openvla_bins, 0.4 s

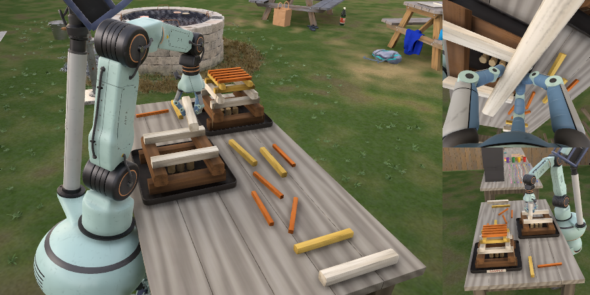R -107 -131 1303, -2 85 52, 98 -9 18, 22, tips 0 -29 146, 7 13 141, -6 13 140. Base. Camera 763, 2 -86 -52

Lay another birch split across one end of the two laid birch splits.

158 161 99 128 108 117 14 128 128 128 128 128 128 128 128 128 128 128 128
